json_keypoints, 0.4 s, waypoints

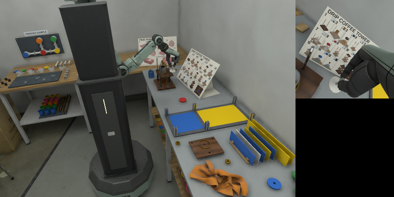R 197 -545 233, 0 -1 -100, 8 -100 1, 0, tips 20 41 148, 22 67 150, 8 54 76, -13 52 67. Base. Camera -1233 -145 885, 83 -10 -54, -17 -98 -7
{"arm": {"points": [197.9, -543.8, 353.1, 196.6, -534.9, 233.0, 198.1, -554.9, 233.2], "thumb": [19.6, 41.3, 148.0], "index": [21.9, 66.6, 149.8], "middle": [8.0, 54.3, 76.1], "ring": [-13.4, 52.1, 67.3]}, "base": [0.0, 0.0, 0.000]}

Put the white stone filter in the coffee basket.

{"arm": {"points": [305.0, -488.2, 389.9, 303.3, -478.6, 269.9, 307.7, -498.2, 269.9], "thumb": [21.9, 52.3, 144.9], "index": [23.7, 55.6, 146.0], "middle": [8.0, 54.0, 76.2], "ring": [-13.4, 52.2, 67.3]}, "base": [0.1, 0.0, 0.000]}
